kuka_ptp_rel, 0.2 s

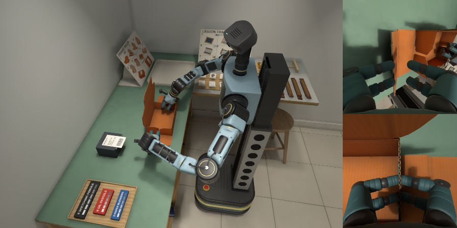R joints 42 40 -63 120 28 -87 155, 475 -117 22, 50 2 -87, 3 -100 0, 0, tips 19 -6 106, 19 6 105, -19 6 106, -19 -6 106. L joints 35 62 -41 100 101 -74 115, 457 217 53, 2 -61 -79, 2 -79 61, 20, tips 19 20 109, 19 -16 107, -19 -16 107, -19 20 109. Torso joints 626. Base. Camera 212 992 1027, 14 -72 -68, -99 -16 -3

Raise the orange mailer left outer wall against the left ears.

L: GRIP(26.4)
L: SET_index({index_x 0.0, index_y -2.2, index_z 1.1})
L: SET_middle({middle_x 0.0, middle_y -2.6, middle_z 1.1})
